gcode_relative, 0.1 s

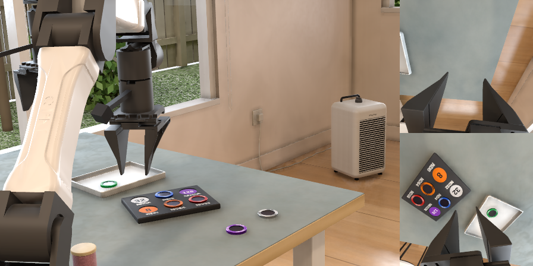R 388 -49 52, 0 1 -100, -61 79 1, 40. L 395 296 111, 2 -1 -100, 2 100 -1, 75. Camera -215 -901 375, 64 73 -25, 74 -67 -5

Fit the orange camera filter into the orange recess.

T1 G91 G1 X1.1 Y-19.9 Z-0.4 A-0.3 B0.4 C-2.2 S39.7
